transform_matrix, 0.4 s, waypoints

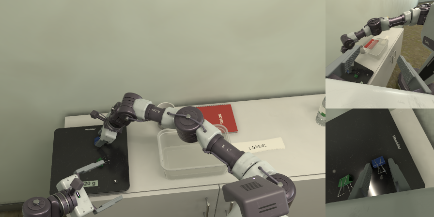R 788 -153 46, 45 23 -86, 54 -84 6, 44. L 467 85 381, -17 -93 -32, -86 30 -41, 104. Camera -62 480 1485, 40 -49 -77, -78 -63 -1
right matrix: 0.711 0.540 0.450 0.788 0.494 -0.840 0.226 -0.153 0.500 0.061 -0.864 0.046; gripper: 0.044
left matrix: -0.481 -0.860 -0.173 0.467 -0.207 0.302 -0.931 0.085 0.852 -0.412 -0.323 0.381; gripper: 0.104

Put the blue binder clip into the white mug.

right matrix: 0.708 0.542 0.452 0.792 0.496 -0.838 0.228 -0.151 0.503 0.063 -0.862 0.041; gripper: 0.033
left matrix: -0.482 -0.859 -0.172 0.466 -0.207 0.302 -0.930 0.085 0.852 -0.413 -0.323 0.381
